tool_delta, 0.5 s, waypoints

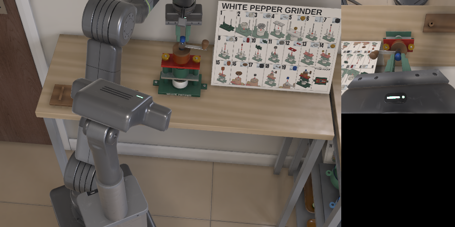R 49 1131 1143, 0 100 0, -100 0 0, 17. Base. Camera 1372, 1 80 59, 100 -1 0

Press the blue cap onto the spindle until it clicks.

R501504512500500500483
